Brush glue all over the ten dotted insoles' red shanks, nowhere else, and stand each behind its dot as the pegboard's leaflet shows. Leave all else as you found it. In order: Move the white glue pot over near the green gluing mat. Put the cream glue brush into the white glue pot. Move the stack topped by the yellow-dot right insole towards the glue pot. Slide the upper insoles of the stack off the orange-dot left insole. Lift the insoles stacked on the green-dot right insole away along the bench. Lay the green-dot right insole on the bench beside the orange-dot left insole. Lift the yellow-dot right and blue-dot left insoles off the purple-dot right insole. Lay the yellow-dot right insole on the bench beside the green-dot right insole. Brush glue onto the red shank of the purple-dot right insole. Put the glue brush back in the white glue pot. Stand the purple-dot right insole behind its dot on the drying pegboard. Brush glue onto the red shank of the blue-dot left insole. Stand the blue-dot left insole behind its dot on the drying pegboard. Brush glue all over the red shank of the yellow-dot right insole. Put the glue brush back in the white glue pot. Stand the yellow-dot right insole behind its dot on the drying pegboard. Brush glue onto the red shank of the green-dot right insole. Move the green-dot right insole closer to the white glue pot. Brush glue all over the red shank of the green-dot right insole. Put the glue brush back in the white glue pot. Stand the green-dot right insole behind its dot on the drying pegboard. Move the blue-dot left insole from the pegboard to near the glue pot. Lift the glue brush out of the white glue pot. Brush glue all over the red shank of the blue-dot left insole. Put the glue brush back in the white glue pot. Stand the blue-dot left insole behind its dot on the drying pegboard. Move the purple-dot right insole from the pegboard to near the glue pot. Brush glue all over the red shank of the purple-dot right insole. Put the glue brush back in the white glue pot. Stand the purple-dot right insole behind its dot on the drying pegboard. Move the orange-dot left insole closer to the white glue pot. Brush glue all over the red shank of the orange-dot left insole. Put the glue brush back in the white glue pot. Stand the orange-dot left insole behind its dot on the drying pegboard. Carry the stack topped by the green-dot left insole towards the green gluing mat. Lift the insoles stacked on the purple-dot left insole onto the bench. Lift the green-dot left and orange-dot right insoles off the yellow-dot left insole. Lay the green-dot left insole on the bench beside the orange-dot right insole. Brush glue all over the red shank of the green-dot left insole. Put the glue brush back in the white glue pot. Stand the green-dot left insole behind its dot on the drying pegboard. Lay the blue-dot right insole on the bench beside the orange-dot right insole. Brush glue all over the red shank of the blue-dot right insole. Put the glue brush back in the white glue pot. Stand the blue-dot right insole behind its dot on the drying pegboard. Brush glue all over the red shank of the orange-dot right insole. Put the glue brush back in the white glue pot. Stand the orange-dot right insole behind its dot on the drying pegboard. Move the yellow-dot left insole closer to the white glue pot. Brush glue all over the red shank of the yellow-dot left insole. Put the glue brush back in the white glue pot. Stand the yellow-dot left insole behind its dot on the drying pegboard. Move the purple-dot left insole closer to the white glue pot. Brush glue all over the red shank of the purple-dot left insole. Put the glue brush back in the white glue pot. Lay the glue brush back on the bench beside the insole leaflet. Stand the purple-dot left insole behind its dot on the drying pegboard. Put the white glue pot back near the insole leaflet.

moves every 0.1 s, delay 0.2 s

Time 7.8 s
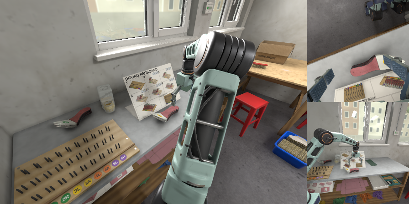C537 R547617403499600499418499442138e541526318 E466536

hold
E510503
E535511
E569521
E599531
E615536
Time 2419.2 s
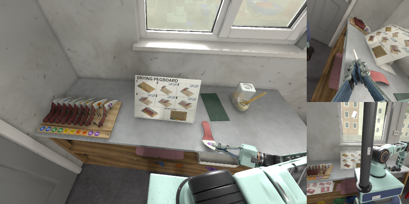C549 R595684321412527540506424564003e631583274 E506549

R500488500
R500486500
R500487500
R500491500
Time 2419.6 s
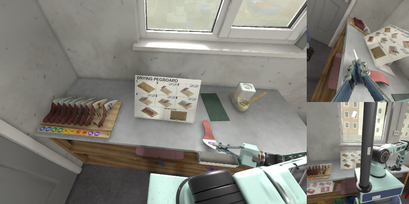C549 R595681321412528540505424565003e630581273 E506549

hold
hold
hold
hold
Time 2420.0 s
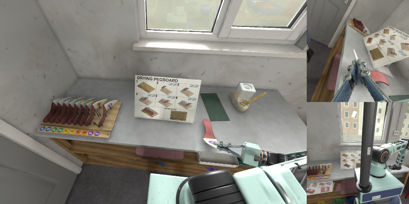C549 R595678321412527540506424564003e630577273 E506549

B500498500
B500494500
B500491500
B500488500
B500486500
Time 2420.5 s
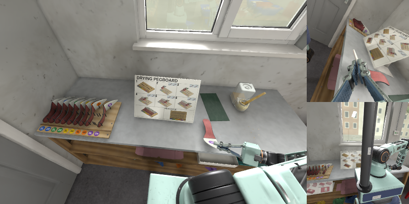C549 R595678321412527540505424564003e630577273 E506549

B500483500
B500481500
B500478500
B500476500
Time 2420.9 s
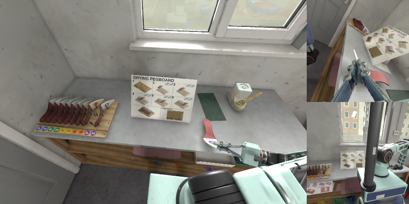C549 R595678321412527540506424564003e631578273 E506549

B500473500
B500471500
B501470500
B501468500
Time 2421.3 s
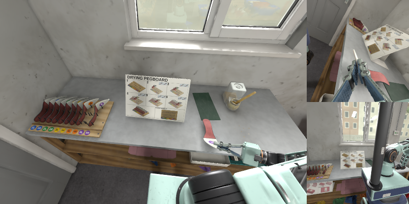C549 R595678321412527540505424564003e630577273 E506549

B500466500
B500465500
B500464500
B500462500
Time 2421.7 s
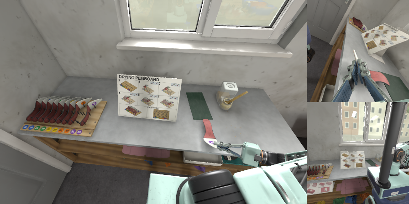C549 R595678321412527540506424564003e630577273 E506549

B500461500
B500461500
B500462500
B500461500
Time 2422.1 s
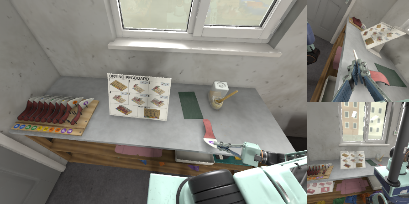C549 R595678321412527540506424564003e630578273 E506549

B501461500
B501461500
B500462500
B500463500
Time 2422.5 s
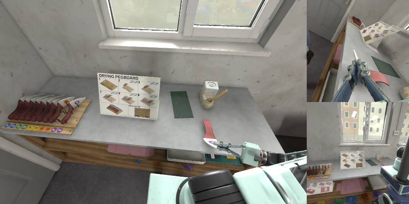C549 R595678321412527540506424564003e630578273 E506549

B500464500
B500464500
B500466500
B500468500
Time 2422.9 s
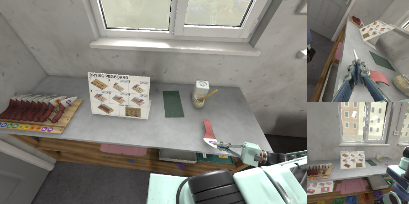C549 R595678321412527540505424564003e630578273 E506549

B500469500
B500471500
B500473500
B501476500
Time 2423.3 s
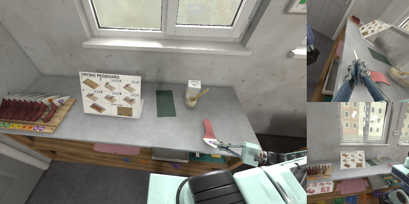C549 R595678321412527540506424564003e630578273 E506549

B501478500
B500481500
B500483500
B500486500
